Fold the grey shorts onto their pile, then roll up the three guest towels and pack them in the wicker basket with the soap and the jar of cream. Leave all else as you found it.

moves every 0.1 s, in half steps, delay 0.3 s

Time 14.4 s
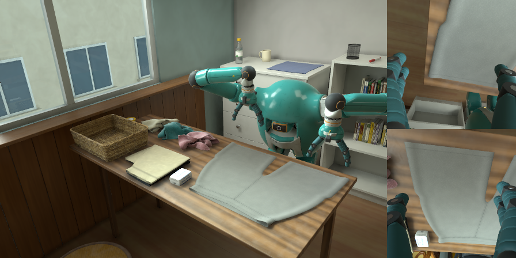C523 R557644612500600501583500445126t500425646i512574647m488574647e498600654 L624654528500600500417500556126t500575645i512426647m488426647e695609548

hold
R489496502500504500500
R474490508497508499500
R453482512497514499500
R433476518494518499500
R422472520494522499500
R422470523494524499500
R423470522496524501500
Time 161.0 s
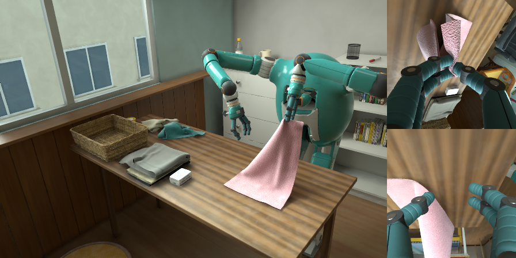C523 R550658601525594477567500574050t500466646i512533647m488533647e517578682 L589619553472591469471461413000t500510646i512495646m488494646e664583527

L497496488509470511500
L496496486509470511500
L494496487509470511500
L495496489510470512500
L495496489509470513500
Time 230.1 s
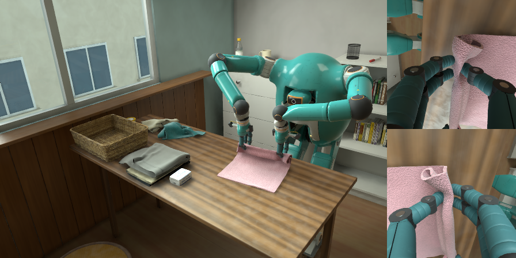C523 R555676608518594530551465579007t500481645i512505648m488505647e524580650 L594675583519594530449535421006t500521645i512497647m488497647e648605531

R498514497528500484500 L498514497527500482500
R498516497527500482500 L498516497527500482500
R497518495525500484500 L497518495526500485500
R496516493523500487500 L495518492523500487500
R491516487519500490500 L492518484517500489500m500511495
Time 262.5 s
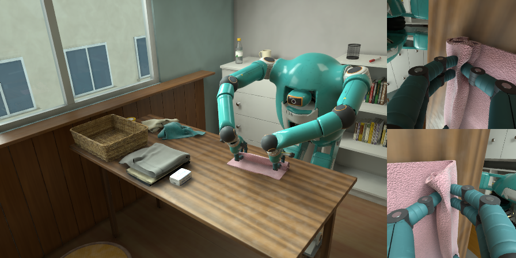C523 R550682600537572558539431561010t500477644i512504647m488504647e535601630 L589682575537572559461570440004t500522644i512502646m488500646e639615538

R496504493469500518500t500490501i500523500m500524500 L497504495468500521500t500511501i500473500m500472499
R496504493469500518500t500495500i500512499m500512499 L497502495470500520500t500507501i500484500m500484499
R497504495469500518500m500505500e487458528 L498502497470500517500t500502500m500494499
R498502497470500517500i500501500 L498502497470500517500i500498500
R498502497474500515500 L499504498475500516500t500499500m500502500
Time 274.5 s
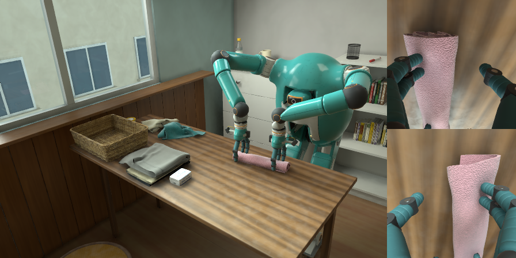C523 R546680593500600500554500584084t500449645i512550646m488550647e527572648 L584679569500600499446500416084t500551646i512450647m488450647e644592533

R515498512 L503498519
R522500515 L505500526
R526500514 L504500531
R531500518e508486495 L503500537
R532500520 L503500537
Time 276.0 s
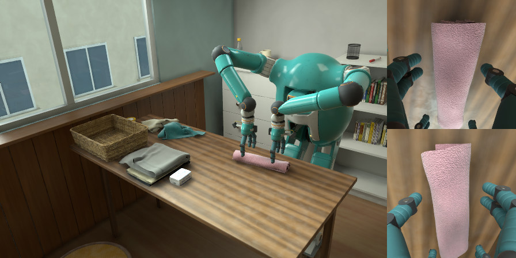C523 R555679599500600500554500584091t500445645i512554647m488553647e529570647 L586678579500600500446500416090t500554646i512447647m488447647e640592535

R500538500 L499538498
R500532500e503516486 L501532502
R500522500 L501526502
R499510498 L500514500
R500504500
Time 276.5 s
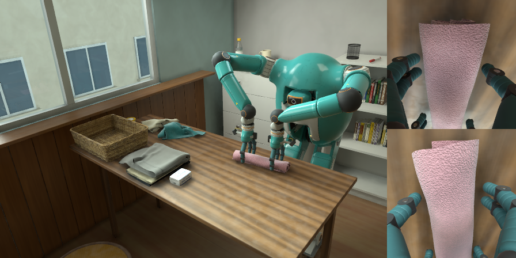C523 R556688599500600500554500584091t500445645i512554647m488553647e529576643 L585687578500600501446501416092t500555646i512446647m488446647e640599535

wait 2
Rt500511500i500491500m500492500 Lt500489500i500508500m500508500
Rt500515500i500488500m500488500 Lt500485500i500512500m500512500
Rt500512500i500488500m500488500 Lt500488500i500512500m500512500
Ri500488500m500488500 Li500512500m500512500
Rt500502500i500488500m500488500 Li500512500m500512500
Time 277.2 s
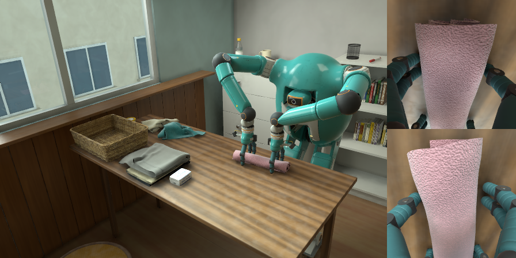C523 R556690599500600500554500584083t500450645i512550647m488552646e529577642 L585689578500600501446500416083t500550646i512450647m488450647e639600535

Rt500503500i500488500m500488500 Lt500497500i500512500m500512500
Rt500508500i500488500m500488500 Lt500492500i500512500m500512500
Rt500512500i500488500m500488500 Lt500489500i500512500m500512500
Rt500512500i500488500m500488500 Lt500488500i500512500m500512500
Rt500512500i500489500m500488500 Lt500487500i500507500m500506500
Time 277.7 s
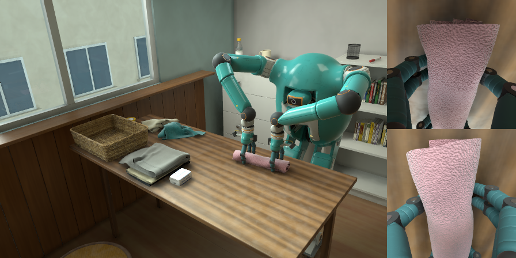C523 R556689599500600501554499584057t500460645i512533647m488535646e529577642 L585689578500600501446500416056t500541646i512468647m488468647e639600535

Rt500512500i500495500m500489500 Lt500487500i500506500m500506500
Rt500507500i500495500m500495500 Lt500495499i500502499m500503499
Rt500506500m500495500 Lt500495498i500506498m500507498
Rt500503499i500497499m500497499 Lt500492497i500509498m500510498
Rt500506498i500495499m500494499 Lt500491497i500510498m500510498
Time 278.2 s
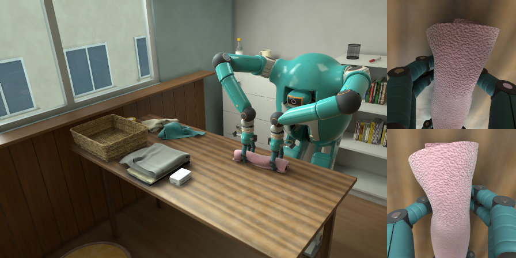C523 R556689599500600500554500584027t500477646i512521647m488521647e529576642 L585689578500600500446500416029t500526646i512480647m488479647e639600535

Rt500510497i500492498m500492498
Rt500510497i500492498m500492498 Lt500494498m500506498
Rm500493498 Li500504499
Rt500508497i500493498m500493498 Lt500494499
hold
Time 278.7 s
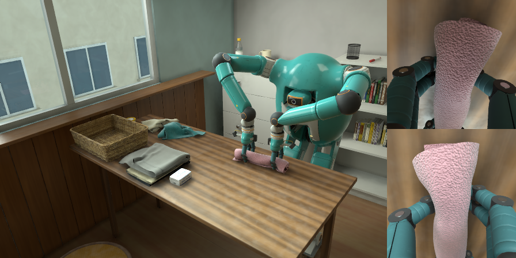C523 R556689599500600500554500584020t500480645i512518647m488518647e529577642 L585689578500600501446501416017t500521644i512487645m488486646e639600535

Li500504499m500505499
Lm500506499
Lt500494498
Li500505499
hold
hold
Lt500495499i500504499
Li500503499
Lt500496499m500505498
Li500502499m500504499
Lt500497500
Lt500498500i500501500m500503499
hold
Lt500498499m500503499
Li500501500
Lt500499500m500502500
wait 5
Li500501500
Lt500499500
hold
hold
R497486499 L499484498t500496499i500503499m500505499e498484501
R496468498 L498466497t500492498i500506498m500507498
R494448494 L494446494t500490497i500507497m500508497
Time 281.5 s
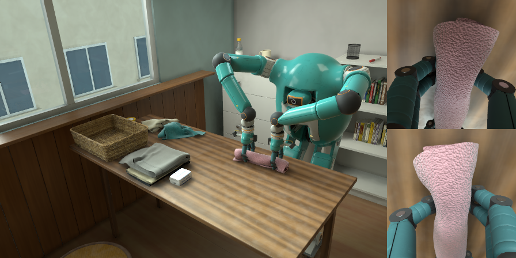C523 R556689599500600500554500584019t500481645i512517646m488517646e529576642 L585689578500600501446500416018t500522646i512487647m488486647e639600535

R493438493 L493436493i500507498m500508497
R492436491e499460527 L489432490500502500500i500506498
R489440490500502500500e501466523 L487438487500504500500t500492497
R483444489500504500500e500474522 L481444486500506500500
R478444488499506498500e499472524 L474444486499506498500
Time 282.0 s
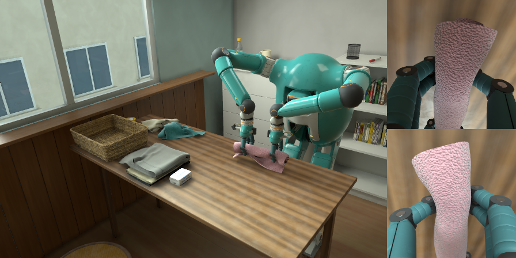C523 R554676597500600500554500584017t500482645i512516646m488516646e529569648 L583675576500600501446500416013t500519645i512490646m488488647e641591535

R472450490500508500500 L470448486499506498500
R463446488500508500500 L461446485500506500500
R459448489500506500500 L456450484500506500500
R455452489500506500500 L449452484498506501500
R450454490500506500500 L443454482498508501500
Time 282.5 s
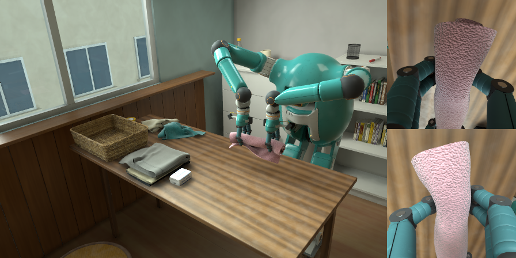C523 R547661595500600500559500581017t500482645i512516646m488516646e528562654 L576660573500600501441501419013t500519645i512490646m488488647e640584537

R445456489500508500500 L439456480500508500500
R439456487500508500500e499492513 L432458477500506500500
R435460488500506500500 L428464478498506501500
R429464487500506500500 L421466478498506501500
R427470488501506502500 L421470478498506501500
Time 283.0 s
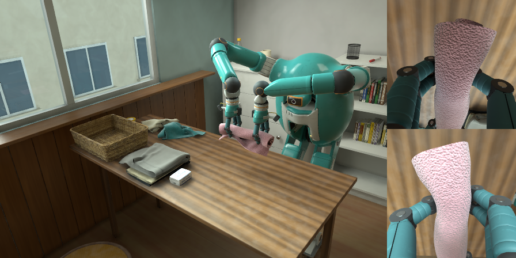C523 R533649592500600500564500577017t500482645i512516646m488516646e527560660 L560647568501600501436501423013t500519645i512490646m488488647e631581544

R438474490501506502500 L432476480498506501500
R457482492 L451484484
R478492495500502500500 L473492491498502501500
hold
R500500500
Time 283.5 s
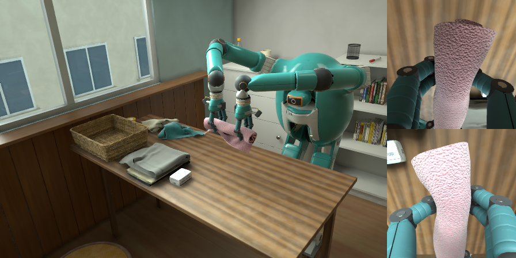C523 R517641589500600500567500574017t500482645i512516646m488516646e526562660 L542640563501600501432501426013t500519645i512490646m488488647e617582558

L501500497
hold
hold
hold
hold
B500499500
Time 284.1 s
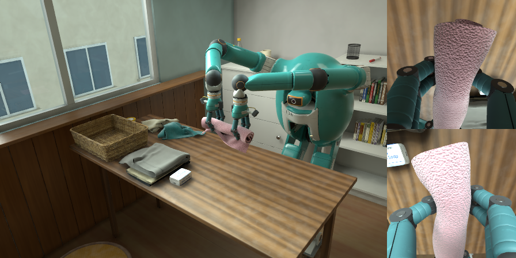C523 R516641589500600500567500574017t500482645i512516646m488516646e526563660 L541640563500600500432500427013t500519645i512490646m488488647e616582560

B500497500
B501495500
R498500501 B501493500
B501491500
B502488500
B502486500
B502485500
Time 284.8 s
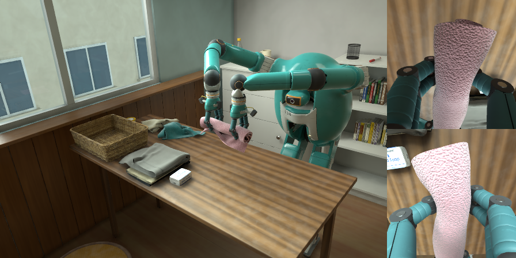C523 R513641590500600500567500574017t500482645i512516646m488516646e524563662 L539640565500600500432500427013t500519645i512490646m488488647e613582561

B502483500
B503481500
B503479501
B503477501
B504475500
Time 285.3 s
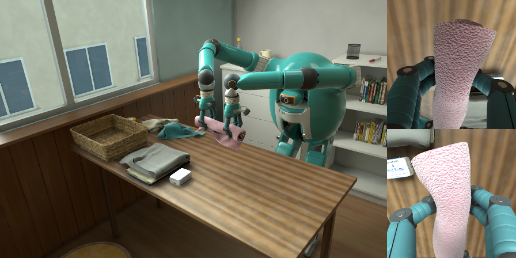C523 R506641595500600500567500574017t500482645i512516646m488516646e516563667 L532640570500600500432500427013t500519645i512490646m488488647e606582566

B504474500
B504473500
B504471500
B504469500
B505468500
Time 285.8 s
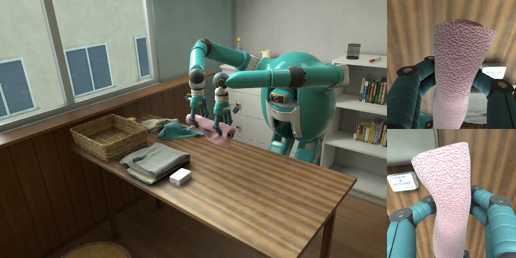C523 R495641603500600500567500574017t500482645i512516646m488516646e505563674 L520640577500600500432500426013t500519645i512490646m488488647e595582574

B505467500
B505465501
B505464501
B505463500
B505463500
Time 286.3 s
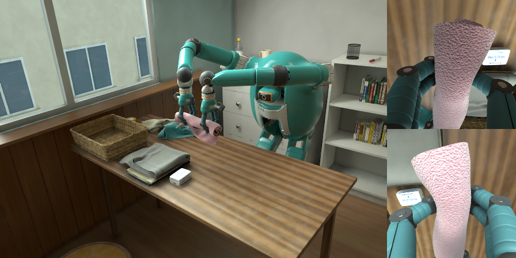C523 R480641613500600500567500574017t500482645i512516646m488516646e490563684 L506640587500600500432500426013t500519645i512490646m488488647e581582584

B506462500
B506461500
B506460500
B505460501
B505459501
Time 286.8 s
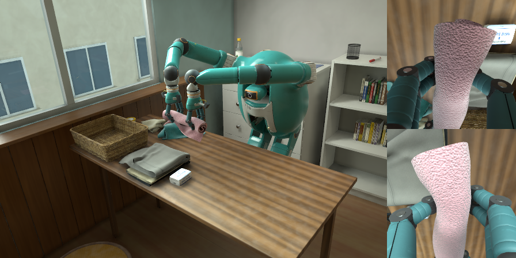C523 R463641624500600500567500574017t500482645i512516646m488516646e473563696 L489640599500600500432500426013t500519645i512490646m488488647e564582595

B506459500
B506459500
B506459500
B506459501
B506459500
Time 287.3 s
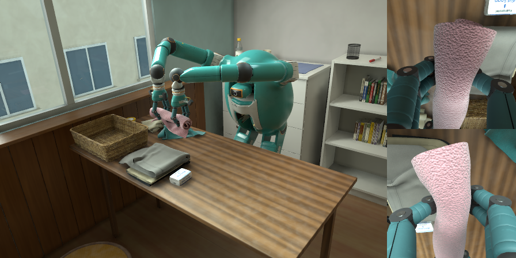C523 R445641637500600500567500574017t500482645i512516646m488516646e455563708 L471640611500600500432500426013t500519645i512490646m488488647e546582608

B506459500
B506460500
B506461501
B505461501
B505461500
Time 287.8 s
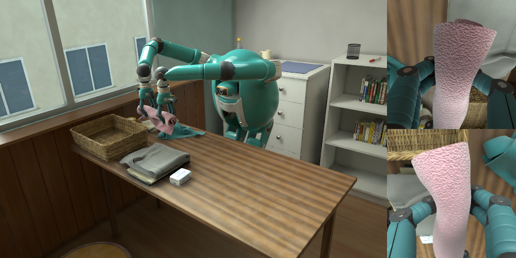C523 R427641649500600500567500574017t500482645i512516646m488516646e437563720 L452640624500600500433500426013t500519645i512490646m488488647e527582620

B505462500
B505463500
B505464500
B505466500
B505467501
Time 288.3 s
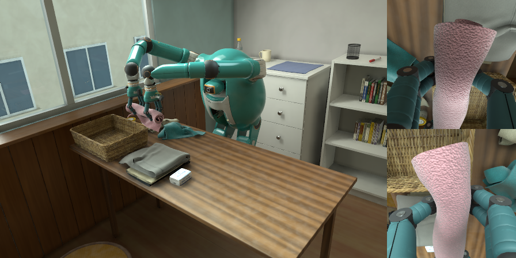C523 R410641661500600500567500574017t500482645i512516646m488516646e419563732 L435640635500600500433500426013t500519645i512490646m488488647e510582632

B505468501
B505469500
B504470500
B504472500
B504474500
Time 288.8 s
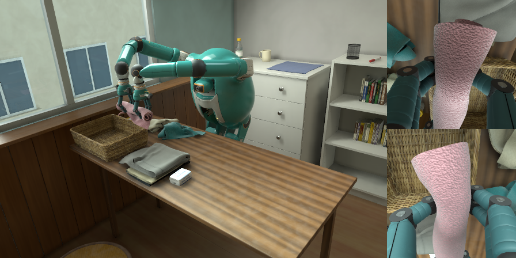C523 R395641671500600500567500574017t500482645i512516646m488516646e404563742 L420640645500600500433500426013t500519645i512490646m488488647e495582642

B503476500
B503477500
B503478500
B503480500
B503483501
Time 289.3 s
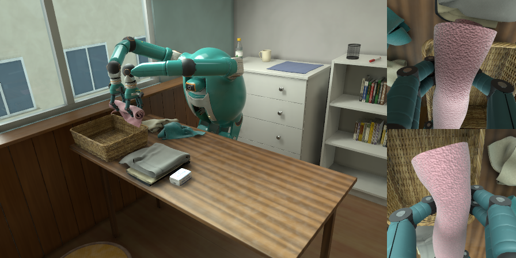C523 R383641678500600500567500574017t500482645i512516646m488516646e393563750 L409640653500600500433500426013t500519645i512490646m488488647e484582650

B502485501
B502487500
B502488500
B501490500
B501493500
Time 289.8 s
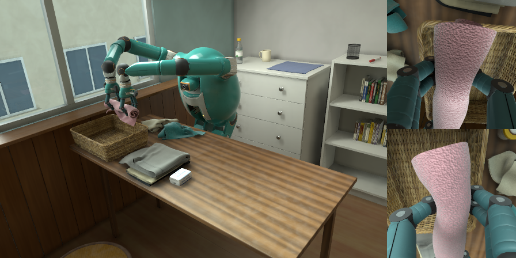C523 R376641683500600500567500574017t500482645i512516646m488516646e385563755 L401640658500600500433500426013t500519645i512490646m488488647e476582655

B501495500
B500497500
hold
hold
hold
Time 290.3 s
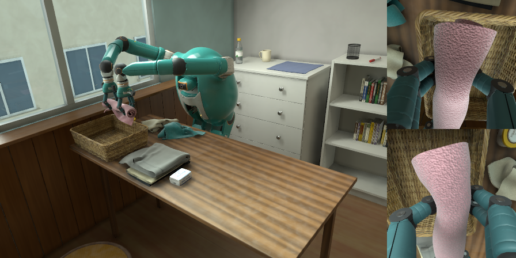C523 R373641685500600500567500574017t500482645i512516646m488516646e382563757 L398640660500600500433500426013t500519645i512490646m488488647e473582657

hold
hold
hold
hold
R494508506 L494508506
R487518513 L486518512
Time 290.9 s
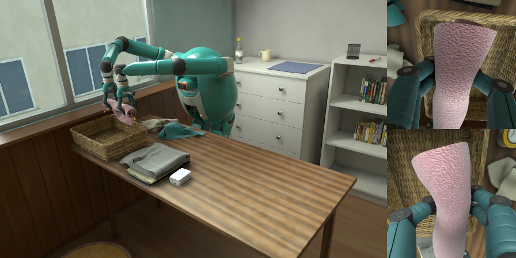C523 R373641686500600500567500574017t500482645i512516646m488516646e382563757 L398640660500600500433500426013t500519645i512490646m488488647e473582658

R478530521 L479530519
R475538524500502500500 L475538524
R478542521 L478542521
R483544518 L484544515
R492544510e495514496 L492546510
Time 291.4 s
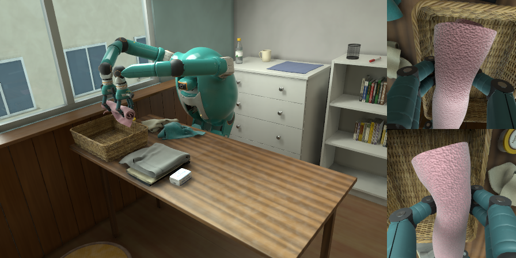C523 R369647689500600500567500574017t500482645i512516646m488516646e380566760 L394646664501600500433501426013t500519645i512490646m488488647e469586663

R499546506 L499546506498502501500
R501546502 L501548502
R502550503 L501548502
R501550502 L501550502
R501550502 L501550502
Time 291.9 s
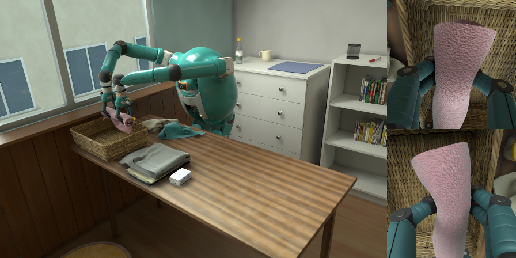C523 R367659692500600500567500574017t500482645i512516646m488516646e378570760 L392658667500600500432500426013t500519645i512490646m488488647e467593665

R501552502e498520487 L501552502
R501554502 L501554502
R502554499 L503554501
R500552500 L502552499
R500544500 L500544500
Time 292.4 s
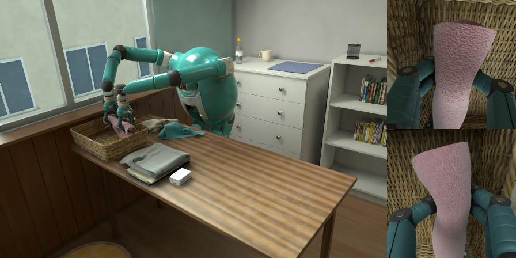C523 R367673693500600500567500574017t500482645i512516646m488516646e377577756 L393672667500600500432500426013t500519645i512490646m488488647e466601666

R500532500 L500532500
R501516502 L500516500
L500506500
hold
hold
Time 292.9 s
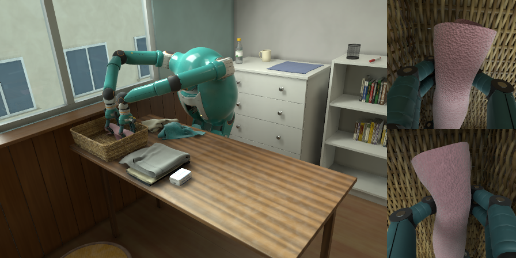C523 R368683693500600500568500574017t500482645i512516646m488516646e377583754 L393683667500600500432500426013t500519645i512490646m488488647e466608668

R500504500t500507498 L500504500
R500508500t500498500i500503500m500503500 L500508500t500501500i500495501m500498500
R500512500t500482501i500519501m500519501 L500510500t500517501i500477502m500479501
R499510498t500472501i500529501m500529501e504498492 L500510500t500527501i500465501m500469500
Rt500473500i500527500m500526500e504496492 L500506500t500526500i500469499m500470499
R498500497t500484499 L499502498t500516499
